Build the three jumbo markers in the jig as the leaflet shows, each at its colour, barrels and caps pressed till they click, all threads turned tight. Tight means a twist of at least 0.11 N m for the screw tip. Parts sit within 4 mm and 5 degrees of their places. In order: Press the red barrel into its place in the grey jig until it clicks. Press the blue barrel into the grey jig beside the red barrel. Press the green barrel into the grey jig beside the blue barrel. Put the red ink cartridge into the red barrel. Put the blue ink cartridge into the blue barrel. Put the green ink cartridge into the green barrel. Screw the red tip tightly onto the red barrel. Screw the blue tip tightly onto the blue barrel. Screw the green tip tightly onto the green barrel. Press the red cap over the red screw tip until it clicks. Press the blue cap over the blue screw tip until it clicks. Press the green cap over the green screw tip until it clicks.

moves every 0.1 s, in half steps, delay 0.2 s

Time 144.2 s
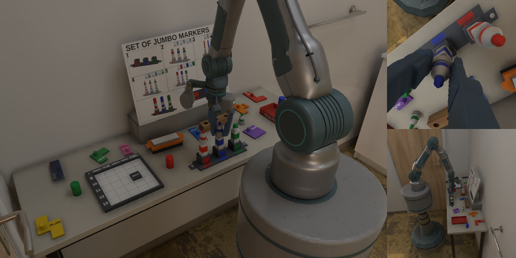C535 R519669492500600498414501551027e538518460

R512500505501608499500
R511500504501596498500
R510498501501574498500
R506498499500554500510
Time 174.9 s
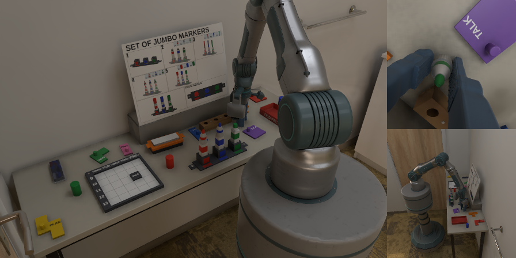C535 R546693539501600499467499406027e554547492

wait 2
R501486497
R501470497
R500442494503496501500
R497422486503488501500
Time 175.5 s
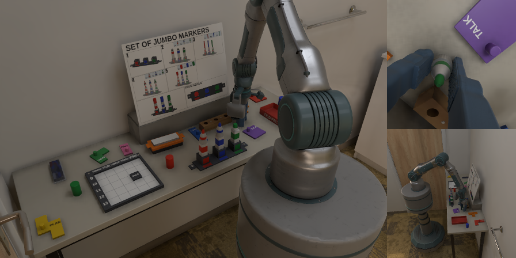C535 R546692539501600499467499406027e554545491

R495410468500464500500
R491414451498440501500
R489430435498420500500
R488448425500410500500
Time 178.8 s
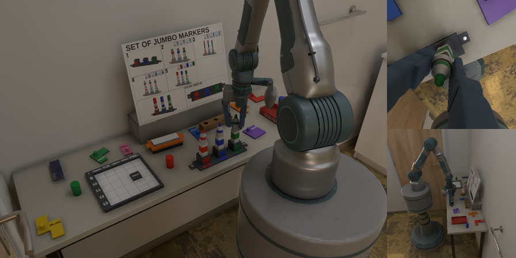C535 R540668499501600501599499485027e550517463

R500502498
hold
R500498498
hold
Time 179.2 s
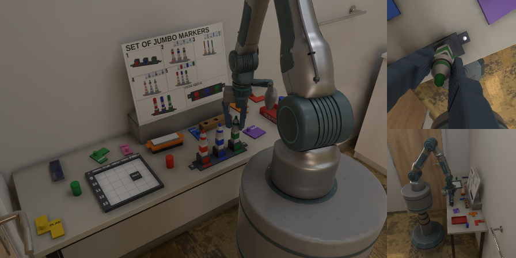C535 R540669499501600501599499485027e550517463

hold
hold
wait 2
R499498494500524500500
R497498492500552500500
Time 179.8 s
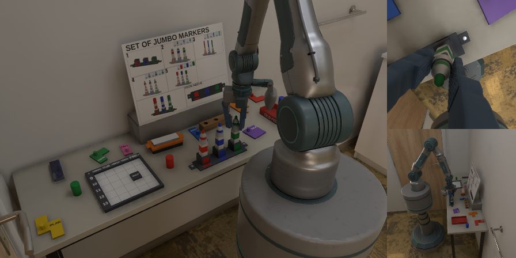C535 R540669499501600501599499485027e550517463

R496498489500582500500
R492500488500600500500
R489500488500612500500
R489500489500616500500
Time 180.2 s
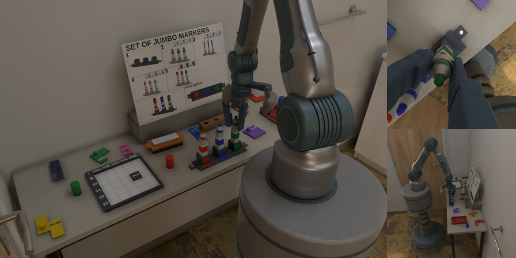C535 R539669498501600500579499438027e550517463

R486500491499616502500
R485498494499616502500
R486498498499616502500
R486498499500616500500
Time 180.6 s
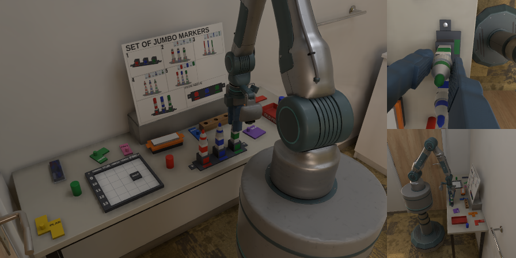C535 R536669496501600499499499400027e548517462

R486498502500616502500
R487498504499616503500
R490498506499616503500
R492498509499616501500
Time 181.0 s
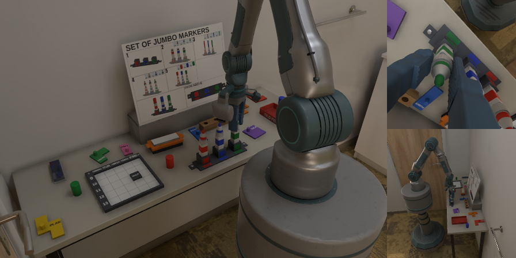C535 R534669497500600499434499425027e547518463

R494498511500618500500
R497498512500618500500
R500498510500616502500
R504498510500616502500
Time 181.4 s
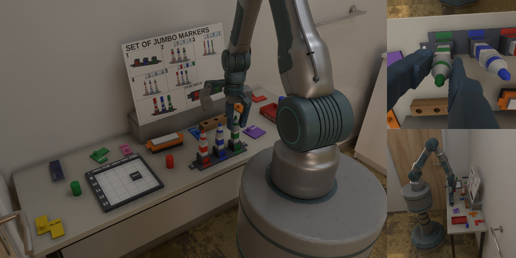C535 R533669500499600498400499498027e547518464

R506498509502616500500
R508498510502616499500
R510498508500616500500
R513498504500616500500
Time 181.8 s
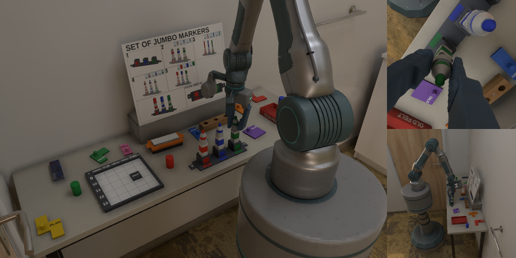C535 R534669502498600500430499571027e548519464

R512498500500608500500
R511498498501596498500
R509498497500574498500
R506498496500554498510
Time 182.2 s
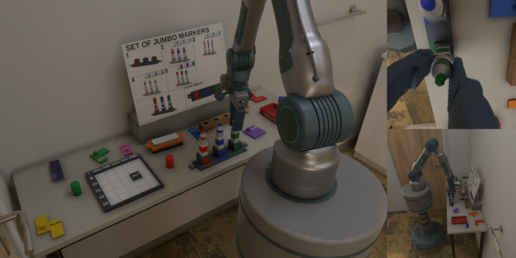C535 R536669503498600501498499600027e550519465

R504498496498530500509
R501498496498512500500
hold
hold
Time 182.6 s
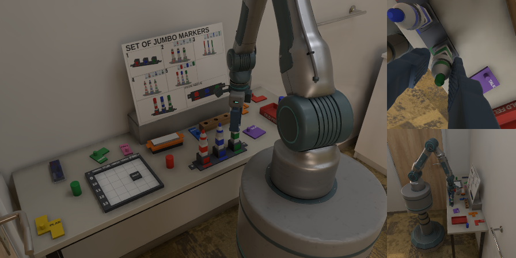C535 R537669503499600501524499597036e550519465

hold
R498496500502474500500
R495496503501446498500
R489496504502418498500
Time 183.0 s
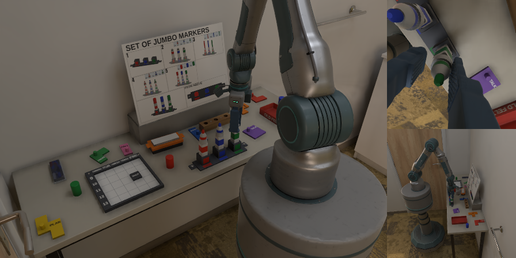C535 R537669503499600501519499598036e550519465

R484498499500400498500
R483498493500390500500
R485496488500386500500
R489496486500384500500
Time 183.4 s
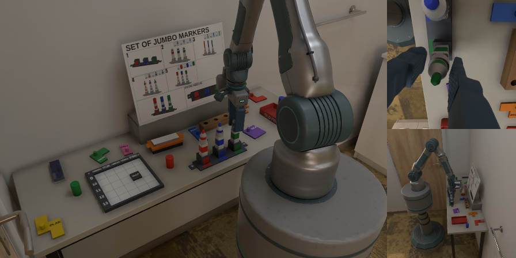C535 R534669504500600501455499589036e548519465

R490496484500382500500
R493498482500382500500
R494498480500384500500
R500498479500384500500
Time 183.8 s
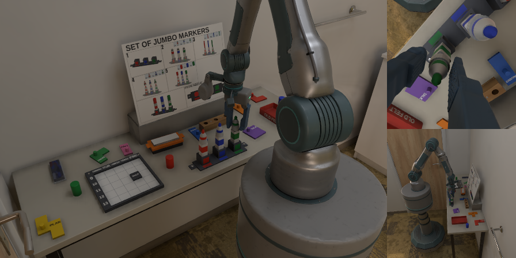C535 R532669501499600500404499527036e547518463

R502498480500384500500
R508498481500382500500
R510498484500382500500
R514496485500384500500
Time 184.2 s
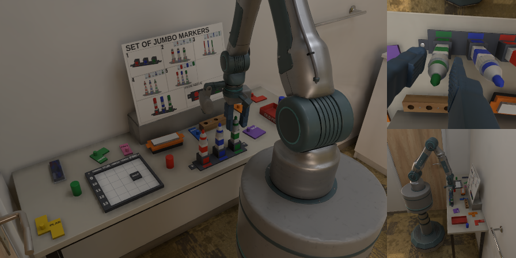C535 R533669497499600500414499448036e547517462

R514496488500384500500
R516498491500384500500
R517498495500382500500
R518498498500382500500
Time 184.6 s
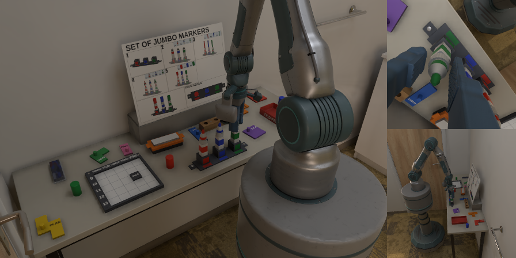C535 R535669495499600499479499402036e548517462

R518498502500384500500
R515498505502384498500
R514498508503384499500
R511496508501392498500
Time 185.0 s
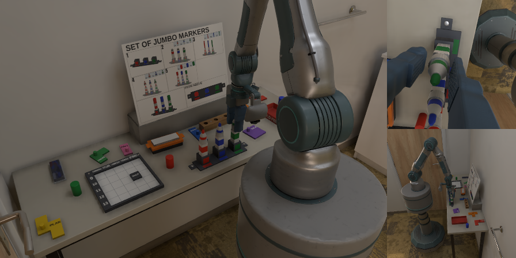C535 R539669496499600499558500418036e550517462

R510498510500404500500
R504498509500426500500
R499498507500446500486
R494496502502470499500
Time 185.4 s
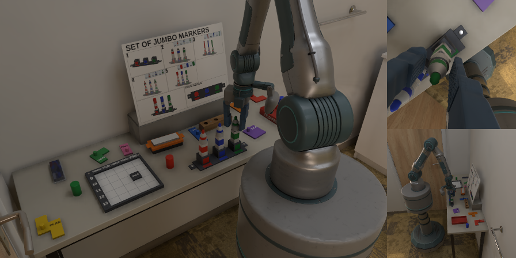C535 R541669499500600499597500476036e551517463

hold
hold
hold
hold
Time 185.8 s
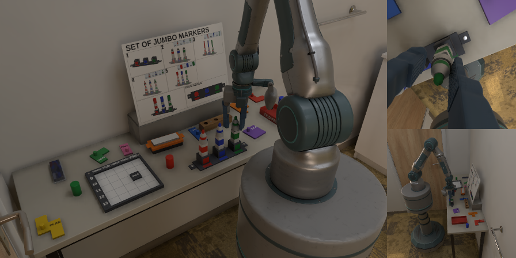C535 R540669499500600500599500485036e551517463

hold
hold
hold
R500498498500500500494
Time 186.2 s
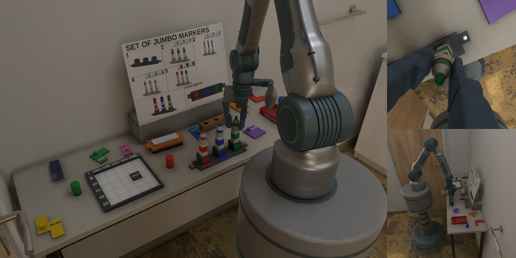C535 R540669499500600500599500485027e551517463

hold
hold
R499498494500526500500
R498500490500554500500
R496500489500582500500
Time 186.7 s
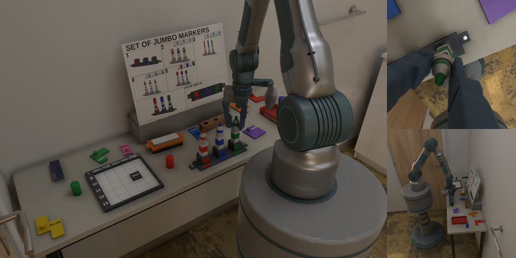C535 R540669499500600499599500484026e551517463

R494500487500600500500
R489500488500612500500
R489500489500616500500
R486500491499616502500
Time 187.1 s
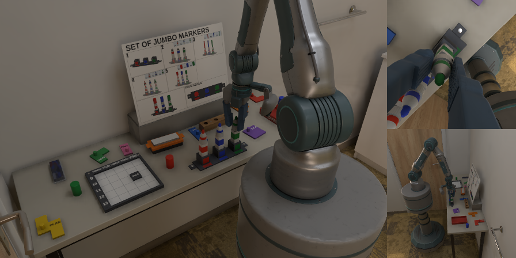C535 R539669497500600500572500431026e550517462

R485500494499616502500
R486500498499618502500
R486500499500618500500
R486500502500618500500
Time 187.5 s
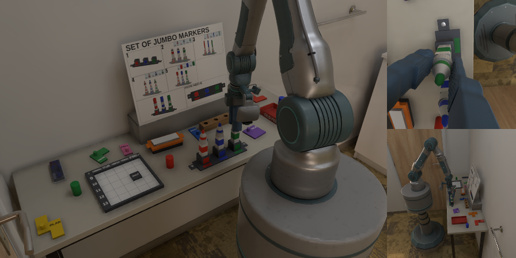C535 R536669496500600500499500400026e548517462

R487500504500616500500
R489500509499616503500
R492500510500618503500
R494500511500618503500
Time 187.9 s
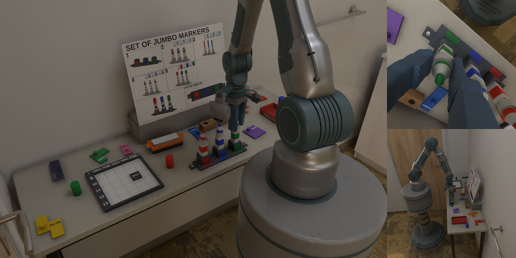C535 R534669497500600500426500432026e547518462

R497500512500616500500
R500500510500616500500
R502500510500618500500
R506500509502618500500
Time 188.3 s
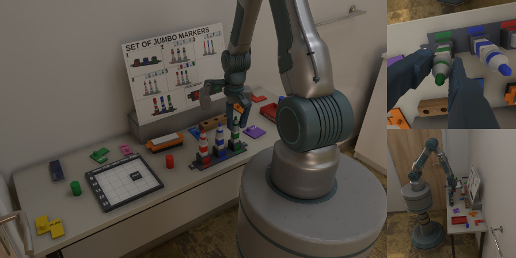C535 R533669500500600500400500508026e547518464

R508500510502616499500
R512500506500616500500
R513500504500616500500
R513500501500608500500
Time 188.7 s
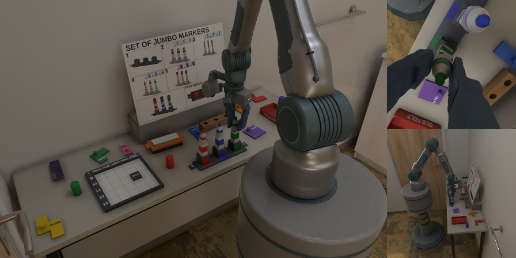C535 R534669502500600500438500578026e548519465

R511500498501596498500
R509500497500576498500
R506500496500554500510
R504498498500528500500
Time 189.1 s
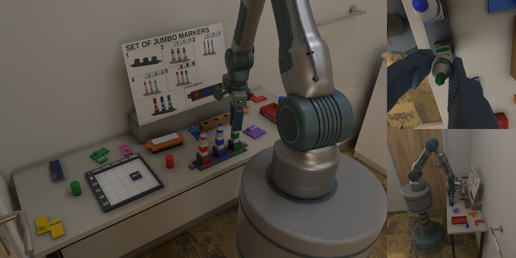C535 R537669503500600500506500600026e549519465

R502498498500510500500
hold
hold
hold
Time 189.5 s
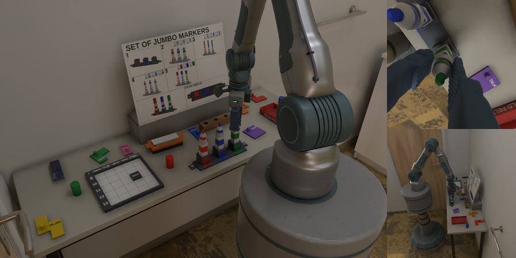C535 R537669503500600500524500597026e549519465

hold
hold
hold
hold
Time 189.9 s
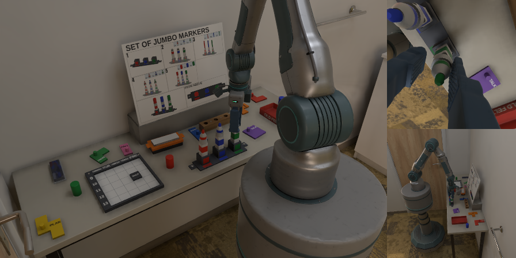C535 R537669503500600500523500597036e549519465

R498498500500476500500
R495498503500448500500
R488498502500418500500
R484498497500400500500
R483498491500388500500
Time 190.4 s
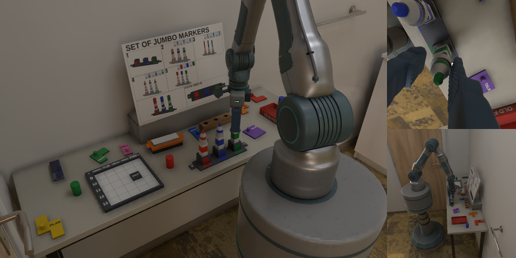C535 R537669504500600500500500600036e549519465

R485498488500384500500
R488496485500384500500
R490496484500384500500
R493498482500384500500
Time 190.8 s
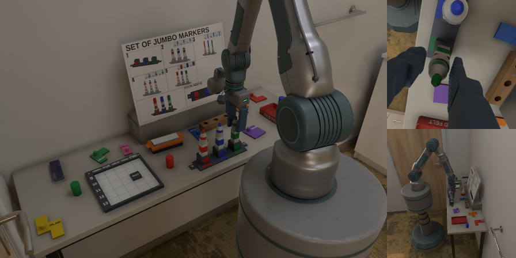C535 R533669503500600500430500571036e547519464

R497498481500384500500
R501498481500384500500
R502498480500384500500
R506498481500384500500
